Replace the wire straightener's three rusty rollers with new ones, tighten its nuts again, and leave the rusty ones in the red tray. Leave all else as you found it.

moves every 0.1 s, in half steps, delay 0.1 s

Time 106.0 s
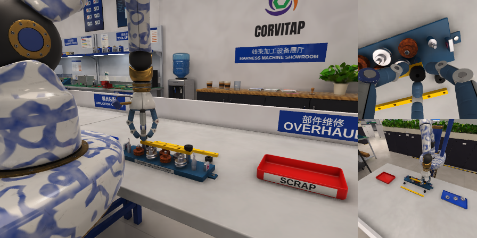C513 R469551426500600500493500600030t500477646i520511646m480512647e473423377

R502500499500620500500
R500500500500618500500
R500500500500618500500
R500500500500618500500
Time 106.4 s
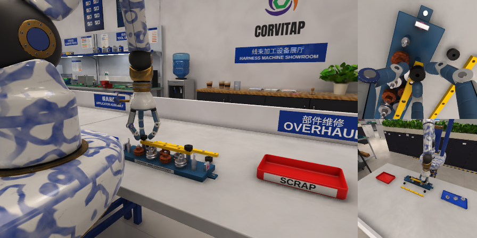C513 R469551426499600500574501568030t500477646i520511646m480512647e465422379

R500500500500618500500
R500498500501616497500
R500498500501616497500
R499500498500618500500e471502507
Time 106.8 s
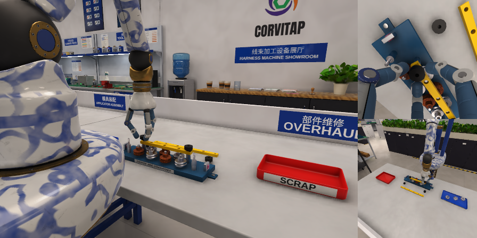C513 R469551426500600500599500485030t500477646i520511646m480512647e457421381

R499500498500616500500
R500500500500616500500
R500500500500616500500
R500500500500618500500
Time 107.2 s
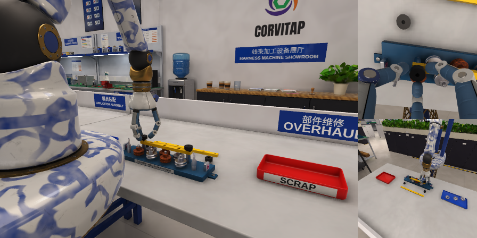C513 R468551426499600500551500414030t500477646i520511646m480512647e450422383

R500500500500618500500
R500500500500610500500
R500500500499568498500
hold
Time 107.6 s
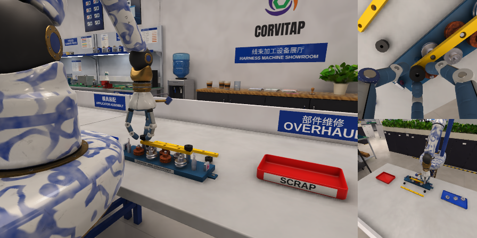C513 R468551426499600500472500404030t500477646i520511646m480512647e443423385

hold
R500500500500500500500
hold
Rt500502500i498499500m503498500
R500500500500502500500t500504500i496498500m505497500
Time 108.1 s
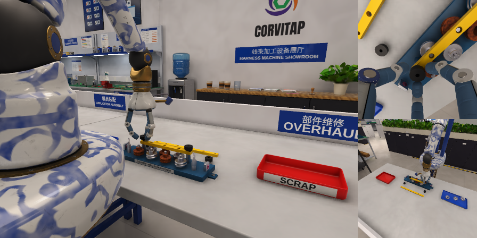C513 R468551426499600500468500405030t500477646i520511646m480512647e441424386

Rt500504500
Rt500504500i496498500m505497500
R500500500500496500500t500504500i499500500m505497500e494500502
R500500500500494500500t500503499i496498498m505497498e494500502
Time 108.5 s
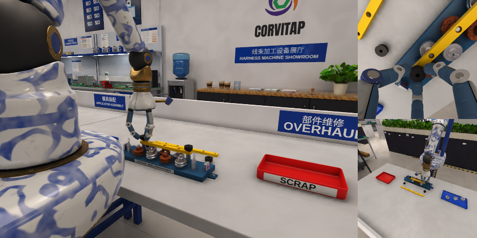C513 R468551426499600500467500406022t500481647i517510647m484509647e441424386

R499500498500486500500t500508496i488493494m512493493e500498500
R501500497500448500500t500513493i481489489m518490488
R502500499500404500500t500511494i486491492m514493491
R502498499500384500500t500511495i486491492m515494492
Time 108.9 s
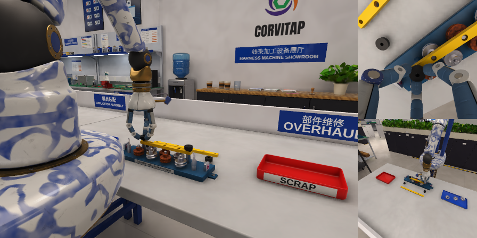C513 R468551426500600500495500400019t500482646i515509646m485507646e441423386

R500498500500382500500t500512494i485490491m518493490
R500498500500382500500t500514493i483488490m520492489
R500498500500382500500t500515493i482488489m521492488
R500498500500382500500i482487489
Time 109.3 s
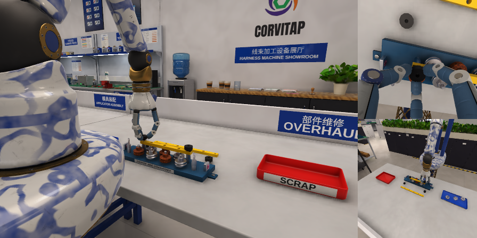C513 R468551426500600500575500433019t500482646i515510646m485507646e449422384

R500496500498380501500t500514493
R500496500498382501500
R500498500501382502500
R500498500501382502500
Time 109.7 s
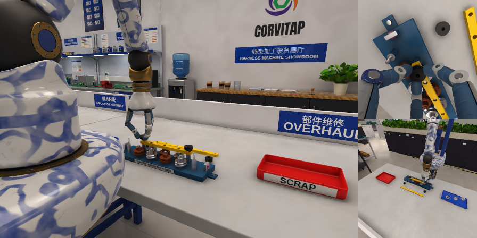C513 R468551426500600500599500517019t500482646i515510646m485507646e456421382

R500496500500380500500
R500496500500382500500i483486488m521493488
R500498500498382501500
R500498500498380501500e542508488
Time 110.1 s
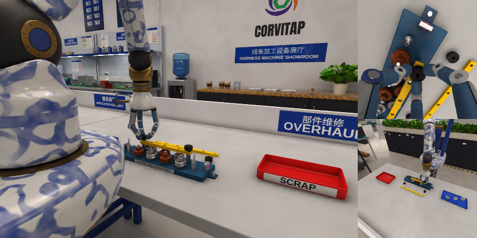C513 R469551426500600500549500587019t500482646i515509646m485507646e464421379

R500496500500382500500
R499496498500382500500
R497498499500382500500
R499496498500380500500
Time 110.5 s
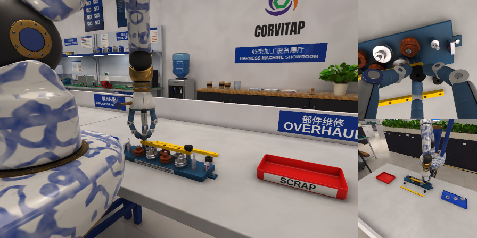C513 R469551426500600500463500593019t500482646i515509646m485508646e472423377

R499496498500380500500
R499498498497382499500
R499496498498380501500e546518487
R499496498500382500500
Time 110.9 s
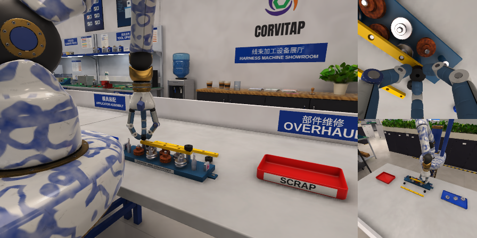C513 R469551426500600500404500529019t500482646i516508646m485508646e480426375

R499496498500380500500
R498496497500380500500
R501498497500382500500
R499500498500382500500i480491489m518490489e544530486
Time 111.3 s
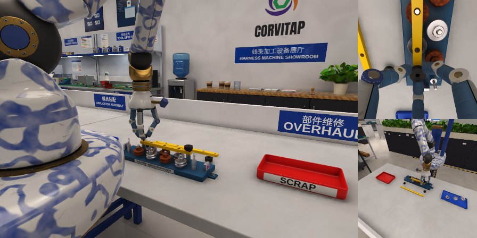C513 R469550426500600500418500443019t500482646i517506646m487510646e489430372

R499500498498380501500
R501500497498382501500i478494489m517488490e545536488
R500500500500390500500e542536488
R500500500500432500500
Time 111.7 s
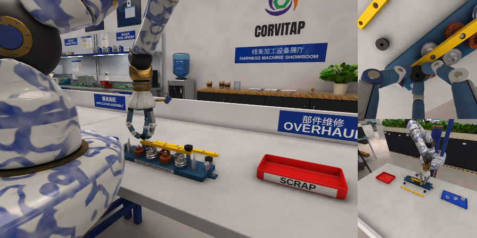C513 R469550426500600500492500400019t500482645i517506646m487510646e499437369

R500500500500476500500
R500500500500496500500t500511495i482494491m515489491
Rt500509496i485496493m513491492
hold
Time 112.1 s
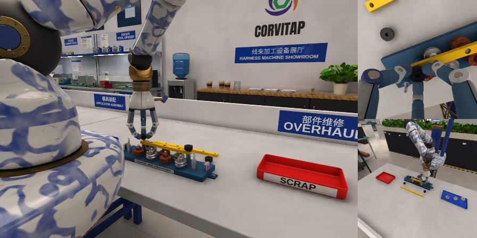C513 R469550426500600500513500401019t500482645i516507646m486509646e502440368

R500498500
R499490498m514491492
R500480500500506500500
R505472504500530500500
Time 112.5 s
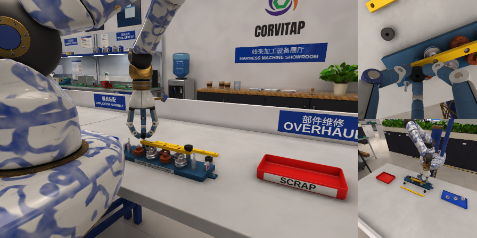C513 R469549426500600500512500401019t500482645i516508646m485509646e501439368

R514470510500558500500
R532478525500582500500t500510496i485495493m515490492
R545492538500596500500t500512495i483494491m517489490
R549508540500598500500t500513494i481493490m519488489
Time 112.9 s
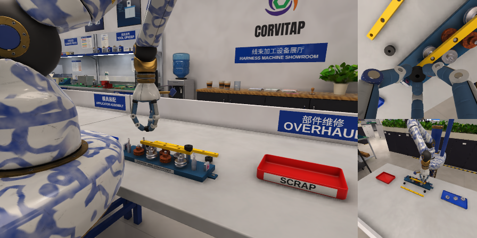C513 R474544430500600500465500406019t500482646i515509646m485509646e498435367

R544526536500588500500t500514493i480492489m520488487e498518527
R533552526502554499500e509536532
R525572520i481492490m521488487
R514574510
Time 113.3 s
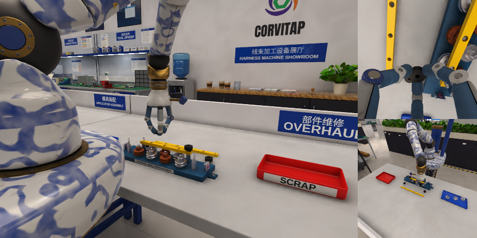C513 R482552437500600500423500437019t500483646i515509645m484509646e498439372

R505566504
R502548499
R499530498
R499514498
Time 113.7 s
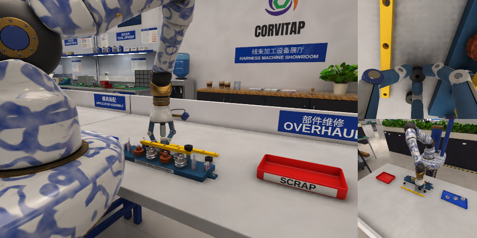C513 R484565438500600500423500436019t500483645i515509645m484509646e500448378

R500504500500500500500
hold
hold
R500500500500498500500t500507497i490496496m511494495
R500500500500496500500t500499500i499500500m500499500
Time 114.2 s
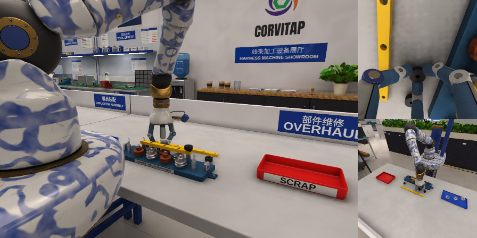C513 R484566438500600500423500436019t500483645i515509645m485509646e500449379

R500502500500498500500i501500500m499500500
R500502500500502500500t500498500i501501500m499501500
R500500500500500500500t500498500i502501500m499501500
R500496500500496500500t500498500m498501500
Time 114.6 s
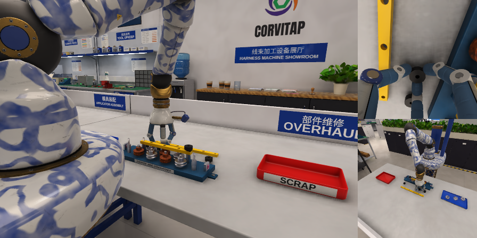C513 R484566438500600500423500436023t500481646i516509646m483510647e500449379

R499484498500498500500t500495500i505503500m495503499
R499470498500510500500
R502464499500544500500t500496501m497502500
R502464499500578500500
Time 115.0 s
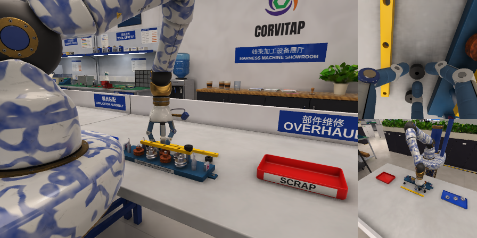C513 R483562438500600500422500437031t500476646i520512646m479512646e500447378

R502464499500600500500
R502466496500610500500
R505468492500612500500
R505470490498614501500e470466493
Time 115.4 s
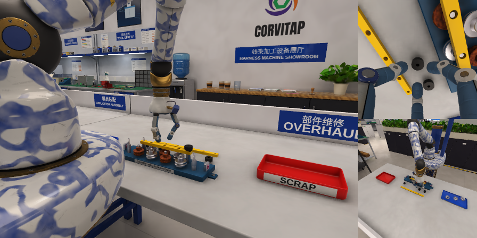C513 R484555437500600501400500502035t500474647i522513646m478513647e493438377

R509472487498614501500e471468492
R510474486500612500500e467468493
R511476484500614500500e467468493
R513478480500614500500e467472493
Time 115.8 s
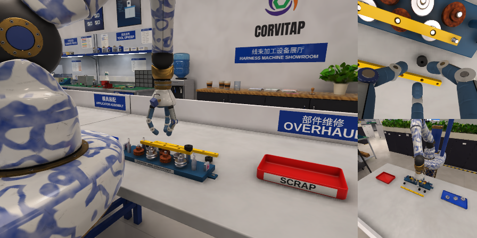C513 R486549435500600500435500576035t500474647i522513646m478513647e486430375

R515482476500612500500
R517484475500614500500
R516488473500614500500
R519490471500612500500
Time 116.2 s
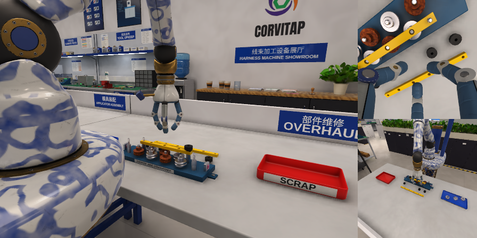C513 R489545430500600501516499599035t500474647i522513646m478513647e479424373

R522492467500612500500
R522494464500612500500
R524496463500612500500
R524498463500614500500
